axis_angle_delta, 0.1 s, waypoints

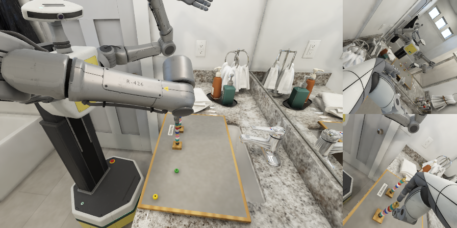R 604 -124 167, 0 -1 -100, -9 100 -1, 9, tips 16 33 134, 17 69 136, 7 47 80, -11 44 71. L 609 227 551, 50 -85 -20, -77 -53 35, 104, tips 9 10 133, 25 -112 135, 7 -113 135, -11 -113 131. Base. Camera 716 -609 512, -23 80 -55, 97 26 -2

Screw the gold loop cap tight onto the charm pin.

right position: -0.1 0.4 0.0; rotation: 0.01 0.01 1.00 27.9; gripper: 0.9; thumb: 0.0 -0.1 0.0; index: 0.0 0.1 -0.1; middle: 0.0 0.0 0.0; ring: 0.0 0.0 0.0
left position: -0.1 0.1 0.0; rotation: -0.54 -0.79 -0.30 0.1
base: -0.1 0.0 0.0
